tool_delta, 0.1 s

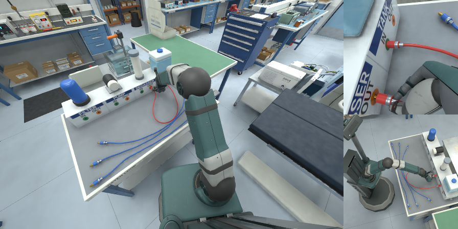R -134 584 689, -75 60 28, 66 63 42, 0, tips 16 37 124, 17 56 125, 6 44 71. Base. Camera 632, 0 79 61, 100 0 0

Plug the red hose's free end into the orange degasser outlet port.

R502499501t503527488i504473486m500500498 B500500500
